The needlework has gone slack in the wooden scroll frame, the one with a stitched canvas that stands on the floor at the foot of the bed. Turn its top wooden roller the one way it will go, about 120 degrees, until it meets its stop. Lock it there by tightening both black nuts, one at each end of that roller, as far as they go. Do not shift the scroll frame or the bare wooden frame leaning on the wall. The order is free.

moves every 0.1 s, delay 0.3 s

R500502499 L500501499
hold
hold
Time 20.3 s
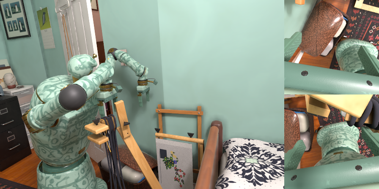C515 R454586491500600500459500409110e437543421 L497600576500600500460500408110e449518623

hold
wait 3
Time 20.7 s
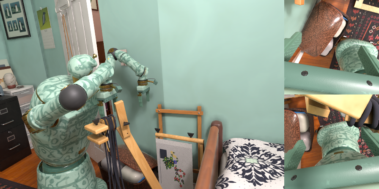C515 R454586491500600500458500409109e437543421 L497600576500600500460500408110e449518622

hold
hold
hold
hold
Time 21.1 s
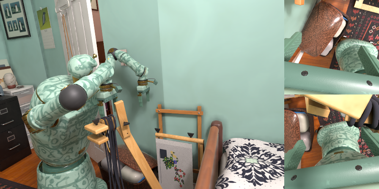C515 R454586491500600500458500409109e437543421 L497600576500600500460500408110e449518622

hold
hold
hold
hold
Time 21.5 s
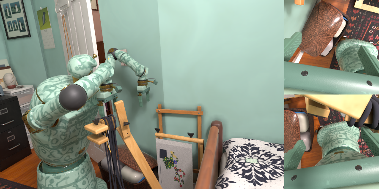C515 R454586491500600500458500409109e437543421 L497600576500600500460500408110e449518622

hold
hold
hold
hold
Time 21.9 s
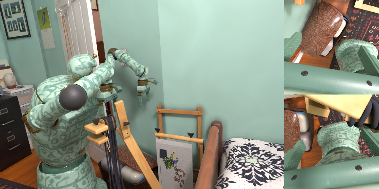C515 R454586491500600500458500409109e437543421 L497600576500600500460500408110e449518622

hold
hold
hold
hold
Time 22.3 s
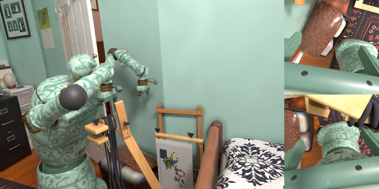C515 R454586491500600500458500409109e437543421 L497600576500600500460500408110e449518622

hold
hold
hold
hold
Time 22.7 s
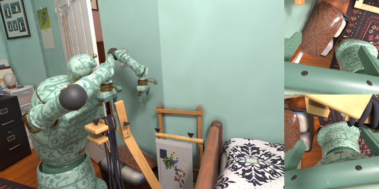C515 R454586491500600500458500409109e437543421 L497600576500600500460500408110e449518622

hold
hold
hold
hold
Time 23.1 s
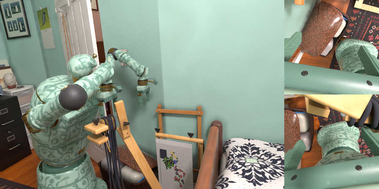C515 R454586491500600500458500409109e437543421 L497600576500600500460500408110e449518622

hold
hold
hold
hold
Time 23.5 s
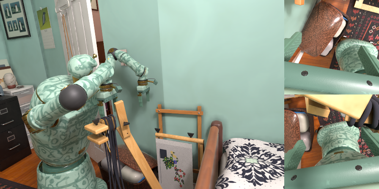C515 R454586491500600500458500409109e437543421 L497600576500600500460500408110e449518622

hold
hold
hold
hold
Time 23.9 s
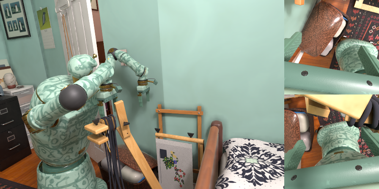C515 R454586491500600500458500409109e437543421 L497600576500600500460500408110e449518622

hold
hold
hold
hold
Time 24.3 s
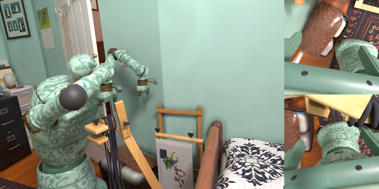C515 R454586491500600500458500409109e437543421 L497600576500600500460500408110e449518622

hold
hold
R500500499
R500498499 L499498500
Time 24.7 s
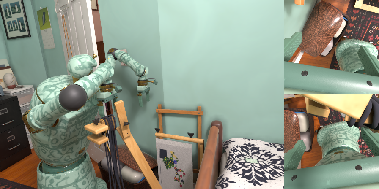C515 R454586491500600500458500409109e437543421 L497600576500600500460500408110e449518622

R500494499e493486501 L499494500e496491500
R500490499e490480502 L499490500e497486500
R499487500e489477503 L499487500e497484500
R500485499e489476503 L499486500500500499500e497482500
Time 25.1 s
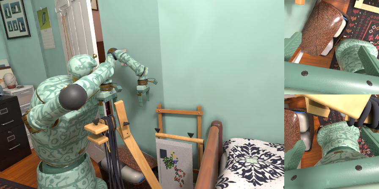C515 R454585491500600500458500409109e437542421 L497600576500600500460500408110e449518622

R500482500e488473504 L500483500e496479500
R498479501500500499500e487472505 L499479501e496478500
R499476501e487471505 L499476501e494477500
R500477500e487471506 L499476500e494477500
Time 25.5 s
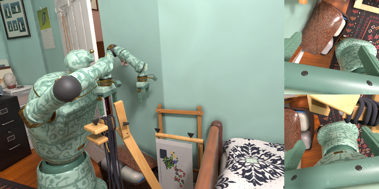C515 R454578490500600500459500409110e433534422 L497593576501600500460500408110e448512623

R499479500e488472506 L499478500e495477500
R499479500e488473505 L499480500e496478500
R499480500e489474506 L500481501e496478500
R499481500e490475506 L500481501e496478500
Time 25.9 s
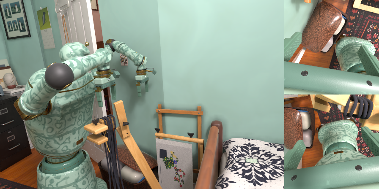C515 R453569491501600500459500409110e427523424 L496583576501600500460500408110e447503623

R499482500e490475506 L500482500e497478500
R499481500e490474506 L499481500e497478500
R500480501e490474506 L499480500e496478500
R500479500e490474506 L499479500e495478500
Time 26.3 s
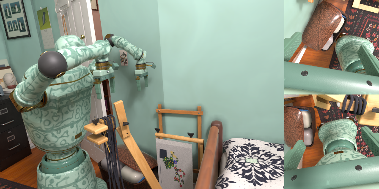C515 R453558491501600500459500409110e423513425 L496573576501600500460500408110e447494622

R499480500e491475506 L500481501e496478500
R499480500e491474506 L500480500e496478499
R499483501e491476506 L499482500e496479499
R499483500e492477506 L499483501e496480500
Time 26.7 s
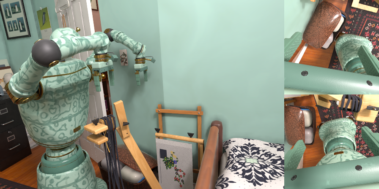C515 R453550491501600500459500409110e419503427 L496565576501600500460500408110e446485622

R500482500e492477506 L500482500e496480500
R500481500e492476506 L500481500e496480499
R499484500e493478505 L499484500e497480499
R499482500e493476506 L499482500e497479500
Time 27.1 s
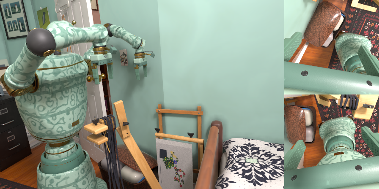C515 R453542491501600500459500409110e416494429 L496556576501600500460500408110e446476622

R500480500e492475506 L500480500e497478500
R500479500e492474506 L500479501e496478499
R499481500e493475506 L500480501e496479499
R500482500e493476506 L500481500e497479499
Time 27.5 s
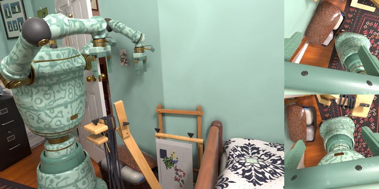C515 R453532491501600500459500409110e413485431 L496547576501600500460500408110e446468621

R500480500e493475506 L500481500e497478499
R499480500e494475506 L500481500e497478499
R499481500e494476506 L499481500e497478499
R500480500e494475506 L499480500e496478499
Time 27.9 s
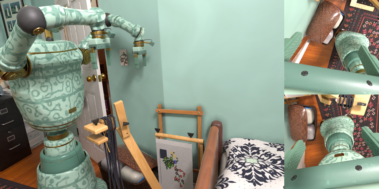C515 R454523491501600500459500409110e410475433 L496538576501600500460500408110e445459621

R500480500e494475506 L500480500e496479499
R499482500e495477505 L500482500e497480499
R499482500e495478505 L500482500e498480499
R500482500e495477505 L500482500e498480499
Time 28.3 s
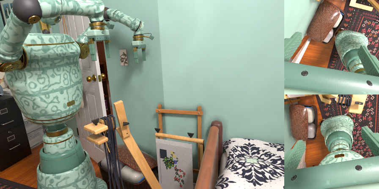C515 R454514491501600500459500409110e408465435 L496528576501600500460500408110e445450620

R500481500e495476506 L499481500e497479499
R499482500e495477505 L499482500e497480499
R499482500e496477505 L500481500e498480499
R500481500e496476505 L500481500e498479499
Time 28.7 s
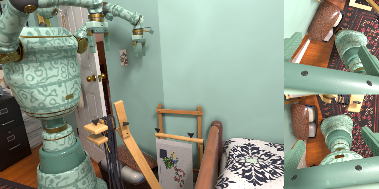C515 R454506490501600500459500409110e406456436 L497521576501600500460500408110e444442620

R500480500500500500500e496475505 L500480500e498479499
R500481500e496476505 L499481500e498479499
R500482500e496477505 L499482500501500500500e498480499
R500484500500500500500e497478504 L500484500e499481499
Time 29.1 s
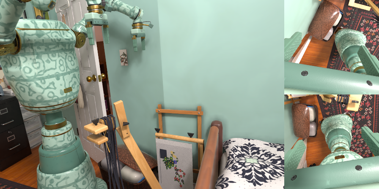C515 R454498490501600500459500409110e404447438 L497512576501600500460500408110e444434620

R500486499e497480503 L500487500e500481500
R499489500e498483502 L500490500e499485500
R499494500e498488502 L500493500e499490500
R500497500e498492502 L500496500e498494501
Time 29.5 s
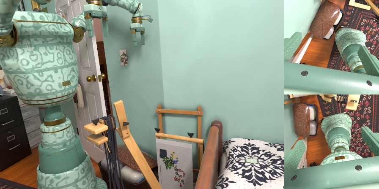C515 R454489490500600500459500409110e403438439 L497503576501600501460501409110e444426619

hold
hold
hold
hold
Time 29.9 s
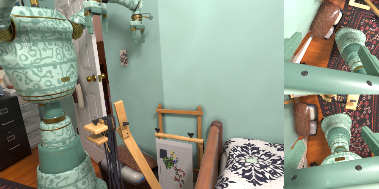C515 R454486490500600500459500409110e403434440 L497501576501600500460501408110e445422619

L499501501
L498503503499500501500
L497505507498500501500e497505513
L495508511498500501500e497511520
L493511514497500500500e495515526
L491514515496500500500e494520531
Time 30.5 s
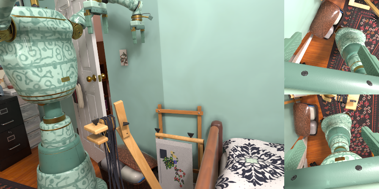C515 R454486490501600500459500409110e403434440 L497501576500600500460500408110e445422620

L490516515495500500500e493527535
L489520514494501500500e492534536
L488522510493501499500e490539536
L487523506492501498500e489546534
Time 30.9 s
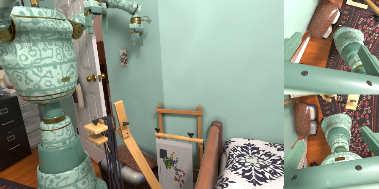C515 R454486490501600500459500409110e403434440 L494505582500600495460495409110e443430631

L487522501491502497500e488551530
L488522495490502496500e487554525
L489519490489501495500
L490517486489500494500
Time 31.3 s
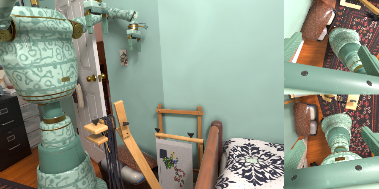C515 R454486490501600500459500409110e403434440 L489514587502599484458486410110e439448647

L492514482489500493500
L494510480490499492500e488552501
L495506480490499493500e489547497
L496503481490498494500e490542494
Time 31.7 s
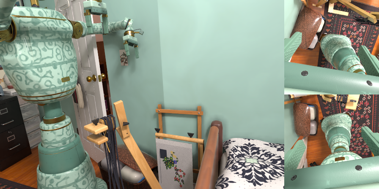C515 R454486490501600500459500409110e403434440 L485521584508595471455477413110e432474656

L497502483492498494500e493534492
L499500486493498495500e495525492
L499499489495499496500e497519493
L499499493497499497500
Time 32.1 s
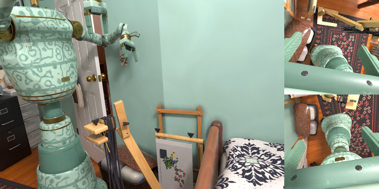C515 R454486490501600500459500409110e403434440 L483524576519588457454469417110e427496654

L499501497498499499500
hold
hold
hold
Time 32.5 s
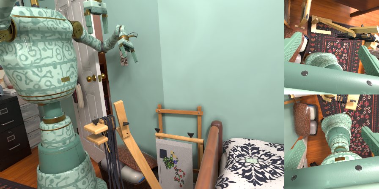C515 R454486490501600500459500409110e403434440 L483524571527582450453466419110e425506651

hold
hold
L499501500
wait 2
L507512497502501501492
L515523493504501501477
L523531490505501502500e521506484
L527537488506501503484e525515474
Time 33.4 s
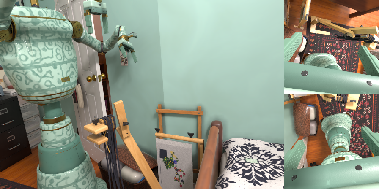C515 R454486490501600500459500409110e403434440 L483524570527582449454465419110e424507651

L530538486508501503500e527518467
L531536484509502503480e528517462
L533533481509502503500e529515456
L533529479510502503497
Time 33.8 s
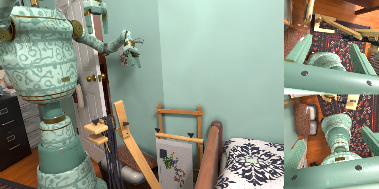C515 R454486490501600500459500409110e403434440 L492536567523586454454468417071e433511644

L532523478510502503500
L529517479509502503500
L523510483508501502500
L516504487506501501500
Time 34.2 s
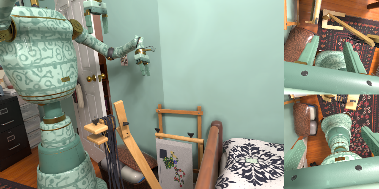C515 R454486490501600500459500409110e402434440 L507550559516592466453477415048e445518625

L508501493
L502501498501500500500
hold
R499501500
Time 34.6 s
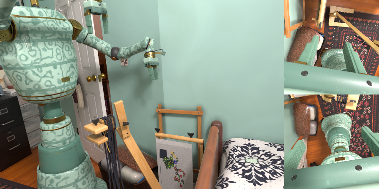C515 R454486490501600500459500409110e402434440 L517555552511596476452484414048e455517609

hold
R499503500 L501503500
R499507500e500502501 L501507500e503502502
R500511500e500507501 L500512500e504506504
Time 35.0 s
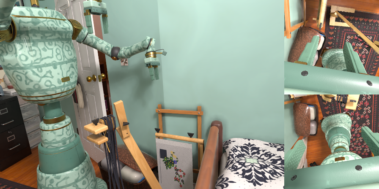C515 R454486490501600500459500409110e402434440 L518555552511597477452484414048e456517608

R500515500e501511500 L500516500e504510505
R500518500e501514500 L500518500e504513505
R500522500e502517499 L499522500e505516505
R500526500500500501500e503520498 L499526500e504518504
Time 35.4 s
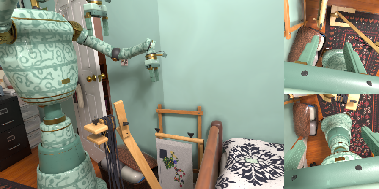C515 R454489490501600500459500409110e403436439 L518559552511597477452485414048e456518609

R499527500e503520497 L500527500e504517504
R499524500e502519497 L500524500e504517504
R500522499e502518497 L500522500e505517504
R499522499e502518497 L500522500e505517504
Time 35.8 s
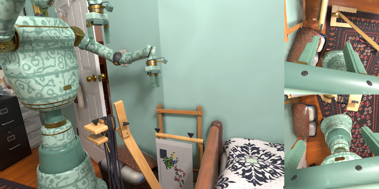C515 R454499490500600500459500409110e404445439 L518569552511597477452484414048e457526610

R499522500e502518497 L500522500e505517504
R500520500e502517498 L500520501e505517504
R500521500e503517498 L500521501e505517504
R499521501e503517497 L500521500e505516503
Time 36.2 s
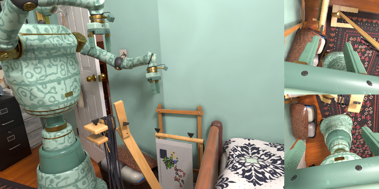C515 R454509490500600500459500409110e406455437 L518578551511597477452484414048e458535612

R499520501e503516497 L499521500500500501500e505516503
R500520500e503516497 L499520500e505516503
R500520500e503517497 L500520500e505516504
R499522500e503518496 L500522500e505516504
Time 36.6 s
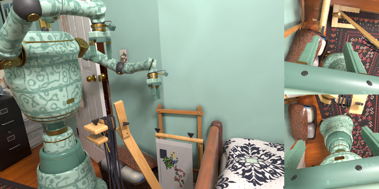C515 R454518490500600500459500409110e408463435 L518587552511597477452484414048e460543613

R499522500e503517496 L500522500e505516504
R500520500e503517497 L500520500e505515504
R500520500e503516497 L500520500e505515505
R499520500e503517497 L500520500e506515505
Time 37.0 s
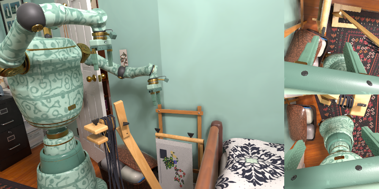C515 R454525490500600500459500409110e410472434 L518595552510597477452484414048e461551615

R499521500e504519496 L500521500e506517505
R499522499e505519496 L500522500e506518505
R499523500e505519496 L500523500e506518505
R500523500e506520496 L499523500e506517505
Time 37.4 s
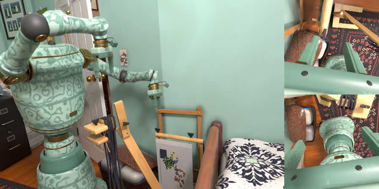C515 R455534490500600500459500409110e412481432 L518604552510597477452484414048e463559617

R500522500e506519496 L499522501e506516505
R499522500e506519496 L500522500e506516504
R499522500e506519496 L500521500e506515504
R499521500e505518496 L500521500e506515505
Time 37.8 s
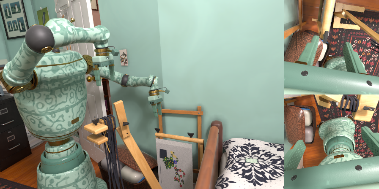C515 R455545490500600500459500409110e415491430 L518614552510597477452484414048e465568618

R499520501e505518496 L499521500e506515505
R499520501e506518496 L500520501e506514505
R499520500e506517496 L500519500e506513505
R498518500e505516496 L500517500e506512505
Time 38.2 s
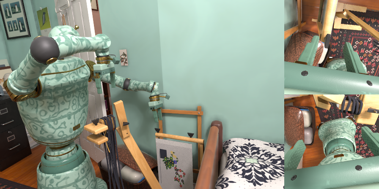C515 R455554490500600500459500409110e418500428 L518623552510597477452484414048e467576620

R498515501e504514497 L499514500e507510506
R499510501e503510498 L500510501500500499500e506506506
R499506500500500500500 L500506501e504501504
R498502501 L499502500
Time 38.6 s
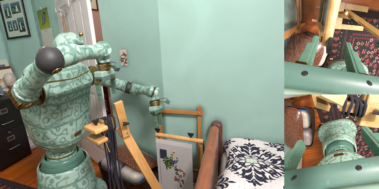C515 R454561490500600500459500409110e421509426 L518631552510597477452484414048e469582622

hold
R499502500
R500503499500500500500
hold
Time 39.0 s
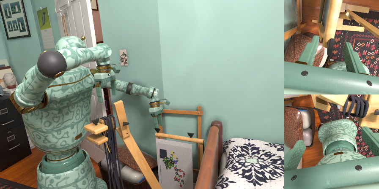C515 R454563490500600500459500409110e423512426 L518632552511597477452485414048e471584624

hold
Le497507498
Le494516494
Le492520492
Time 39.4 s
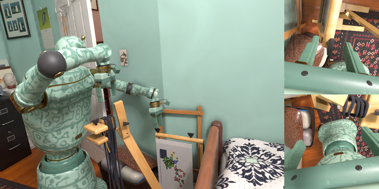C515 R454563490500600500459500409110e422513425 L518633552511597477452485414048e471584624

L500501500e492520491
L499501500500499500500e494516492
L499502500e498508496
L500502500
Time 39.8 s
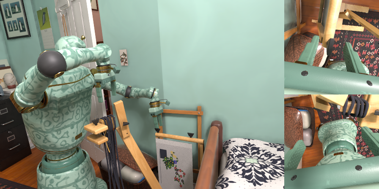C515 R454563490500600500459500409110e422512425 L518632552511597477452485414048e468591621

hold
hold
hold
L511510497499501506497
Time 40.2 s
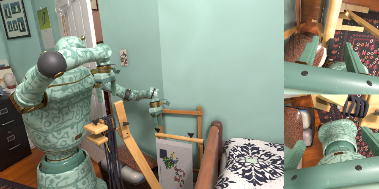C515 R454563490500600500459500409110e423513425 L518633552511597477453485413048e466596619

L521519493497501511493
L519526489496501512500
L513527488497501511496
L507522490499501507500
L502516493500501503497
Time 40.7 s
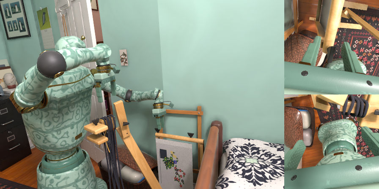C515 R454563490500600500459500409110e422513425 L523636550502597475453479414041e470597613

L500509497
R499501501 L500504499500500499484
hold
L500502500500500500500
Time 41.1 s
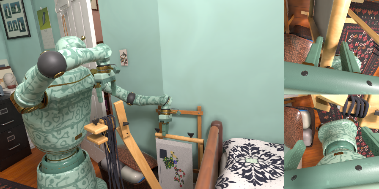C515 R454563490500600500459500409110e423513425 L527645546491595472455471416034e473600604

hold
L500502500501500499500
L500502500506500496500
L500503500512500492500
L500503500518500490500
